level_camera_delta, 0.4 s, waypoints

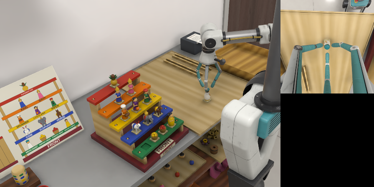R 250 930 1338, 0 100 0, -97 0 -23, 37, tips 0 -25 199, 22 12 199, -21 13 200. Base. Camera 1028, -5 57 82, 100 9 0

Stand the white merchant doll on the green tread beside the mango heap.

R500521501501500500501i500500500m500500500 B500500500
